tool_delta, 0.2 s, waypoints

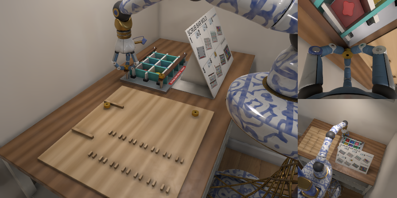R -108 454 868, -1 100 0, -7 0 -100, 20, tips 0 -18 132, 16 9 133, -15 9 132. Base. Camera 522, -1 59 81, 100 2 0

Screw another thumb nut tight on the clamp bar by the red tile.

R500500499500500600485t500505497i492496496m506495495 B500500500
